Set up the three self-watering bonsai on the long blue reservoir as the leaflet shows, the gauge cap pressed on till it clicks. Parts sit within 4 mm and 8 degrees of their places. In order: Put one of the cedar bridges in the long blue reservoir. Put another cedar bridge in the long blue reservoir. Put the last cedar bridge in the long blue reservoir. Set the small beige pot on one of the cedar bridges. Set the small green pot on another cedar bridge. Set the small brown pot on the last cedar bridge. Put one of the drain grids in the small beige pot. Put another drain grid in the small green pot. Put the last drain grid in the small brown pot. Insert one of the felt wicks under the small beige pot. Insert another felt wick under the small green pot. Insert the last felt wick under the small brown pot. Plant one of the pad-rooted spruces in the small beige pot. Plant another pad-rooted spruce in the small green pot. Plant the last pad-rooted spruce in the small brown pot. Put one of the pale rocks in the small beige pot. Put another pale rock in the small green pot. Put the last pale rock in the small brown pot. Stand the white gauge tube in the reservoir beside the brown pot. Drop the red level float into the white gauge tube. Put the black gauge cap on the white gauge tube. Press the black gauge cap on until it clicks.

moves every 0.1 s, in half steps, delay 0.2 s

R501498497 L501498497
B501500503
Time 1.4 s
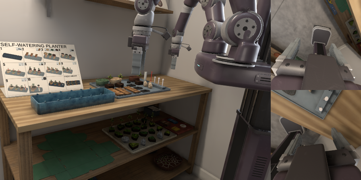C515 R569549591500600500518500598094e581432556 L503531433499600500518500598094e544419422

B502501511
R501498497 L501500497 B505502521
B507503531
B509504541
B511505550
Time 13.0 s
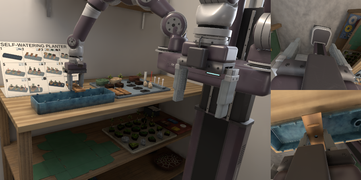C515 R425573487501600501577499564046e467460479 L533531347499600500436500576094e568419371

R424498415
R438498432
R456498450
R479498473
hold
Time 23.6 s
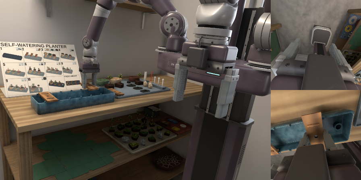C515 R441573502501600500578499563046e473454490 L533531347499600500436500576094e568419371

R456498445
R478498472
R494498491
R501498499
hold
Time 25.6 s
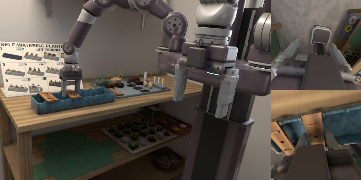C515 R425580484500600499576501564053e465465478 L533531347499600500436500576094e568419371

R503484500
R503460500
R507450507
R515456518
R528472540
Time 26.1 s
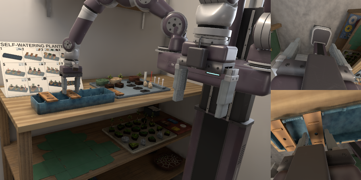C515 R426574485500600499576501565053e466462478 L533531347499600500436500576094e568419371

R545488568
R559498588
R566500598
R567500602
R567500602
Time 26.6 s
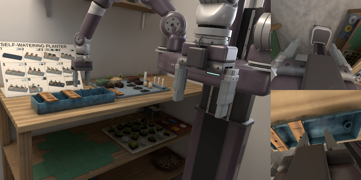C515 R439570504500600498576501565053e474454491 L533531347499600500436500576094e568419371

R569502601503498500500
R569502601
R569502604
R567502605
R565510599
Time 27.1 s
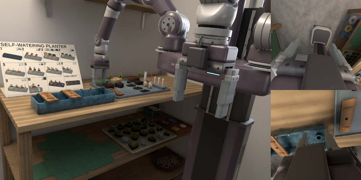C515 R455571529499600499576501565053e483453506 L533531347499600500436500576094e568419371

R560524592
R548538571
R528546540
R511538517
R504518504
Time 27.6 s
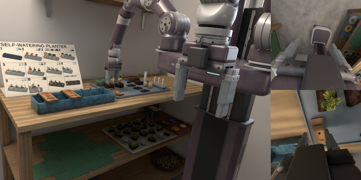C515 R470578553499600499576501565053e493460522 L534531347499600500436500576094e568419371

hold
R501498499
hold
R500504500
R499516499501502499500
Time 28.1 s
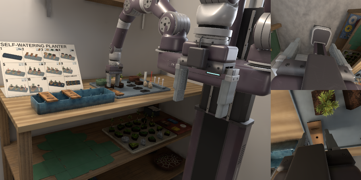C515 R471581554500600500576500565053e494465524 L534531347499600500436500576094e568419371

R499528499
R500534500
R501532499
R501520499
R501508499
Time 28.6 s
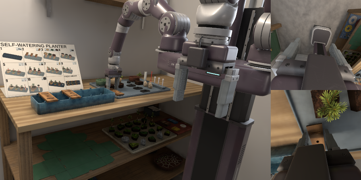C515 R471588554501600500576500564053e492470525 L533531347499600500436500576094e568419371

R501502499
hold
R501498499501500501493
hold
hold
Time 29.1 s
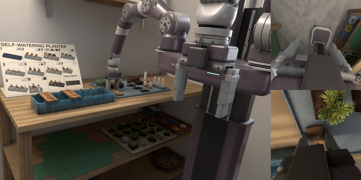C515 R471591554500600501576500564051e492473525 L534531347499600500436500576094e568419371

R503498500500500500493
hold
hold
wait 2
R501476499
R500450497
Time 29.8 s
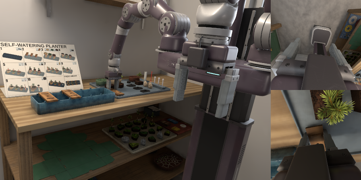C515 R471591554500600501576500565046e492473525 L534531347499600500436500576094e568419371

R496430487
R487424473
R469438449
R455458426
R445474411
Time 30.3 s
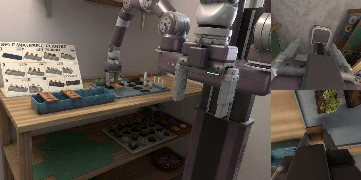C515 R468575550500600501577499564046e491458519 L534531347499600500436500576094e568419371

R441484404
R441486401
R441486401
R444488406
R451496416
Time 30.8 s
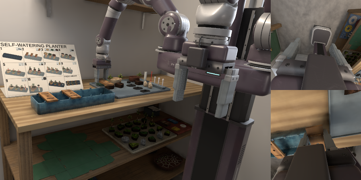C515 R454570528500600501576499565046e483452505 L533531347499600500436500576094e568419371

R465512439
R479526462
R492520483
hold
hold
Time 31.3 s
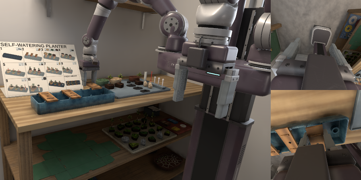C515 R442572508501600501576499564046e475455493 L533531347499600500436500576094e568419371

hold
R503508500499500501500
R501518501
R503524503
R504524501
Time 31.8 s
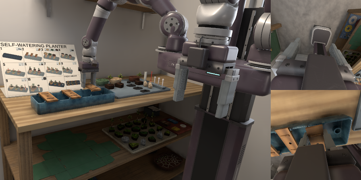C515 R441574508499600500576500565046e474457494 L534531346499600500436500576094e568419371

R504516499
R503510497
hold
R503500500
hold
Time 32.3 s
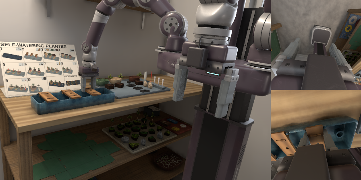C515 R442579508499600500576500564046e473461494 L533531347499600500436500576094e568419371

hold
R503498500500502500510
R503498500500502500508
hold
hold
R503486500
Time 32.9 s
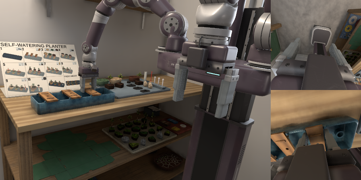C515 R442580508500600500577500564054e473461494 L533531347499600500436500576094e568419371

R503464500
R507450504500494500524
R513452513500486500500
R527464530500470500500
R544476553500450500500
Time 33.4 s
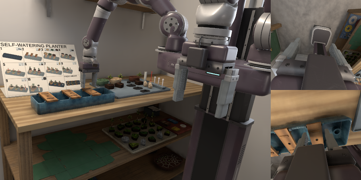C515 R442572509499600500575500566071e475455494 L533531347499600500436500576094e568419371

R556484571500432500500
R563486581500422500500
R569484587501418499500
R570484585501416499500
R570484585501416499500
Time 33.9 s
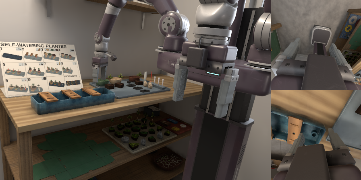C515 R458566529499600499518501598078e487449506 L533531347499600500436500576094e568419371

R569484587501416499500
R567486588501416499500
R567486588501418499500
R560486575501428499500
R545490557501444499500
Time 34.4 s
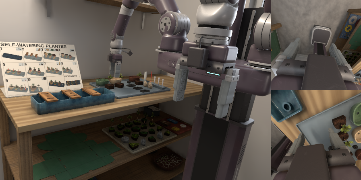C515 R476562553500600499442501582078e500448520 L534531347499600500436500576094e568419371

R528494534501464499500
R511496514
hold
R501498499
hold
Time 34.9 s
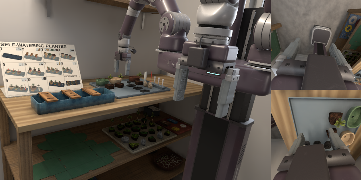C515 R483561561501600499421501562078e504449524 L534531347499600500436500576094e568419371

B498497500
B494488500
B488475500
B482464500
B478455500
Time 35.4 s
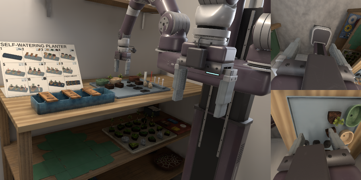C515 R482560564501600500422500562078e504449526 L533532349499600500436499576094e567419374

B475449500
B474447500
B475450500
B478456500
B483464500
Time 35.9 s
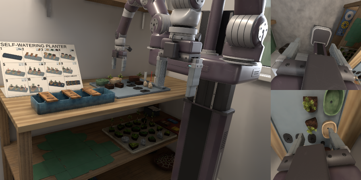C515 R475562594501600499422501562078e497449553 L525531380499600499436500576094e560419401

B488476500
B494488500
hold
hold
hold
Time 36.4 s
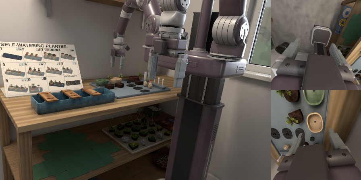C515 R471561610501600499422501562078e493448571 L522531395499600499436500576094e556419419

hold
hold
hold
hold
hold
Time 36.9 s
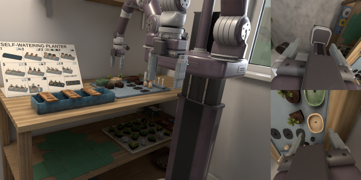C515 R471561609501600500422501562078e493449571 L522531394499600500436500576094e556419419

R503508494501498501500
R501524493
R500540497
R500550500
R500554500
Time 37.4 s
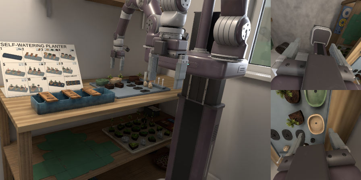C515 R471566608500600500421500562078e492452572 L522531394499600500436500576094e556419419

R503554497
R503554497
R501552499
R501536499
R501518499
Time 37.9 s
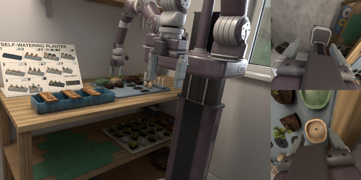C515 R471581608500600500421501561078e490462576 L522531394499600500436500576094e556419419

hold
R501500499
R501498499
R501498499501500501495
hold
